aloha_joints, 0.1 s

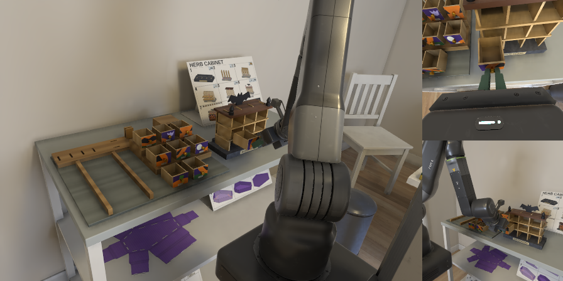R joints 47 37 129 -60 -37 17, 405 -251 97, 71 0 -71, 0 -100 0, 10. Torso joints 469. Base. Camera -162 448 547, 68 -58 -45, -62 -78 7
[0.820, 0.642, 2.258, -1.042, -0.640, 0.293, 0.09, 0.469, 0.000, 0.000, 0.000]

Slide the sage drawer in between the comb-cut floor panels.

[0.850, 0.641, 2.240, -1.097, -0.638, 0.325, 0.00, 0.469, 0.000, 0.000, 0.000]
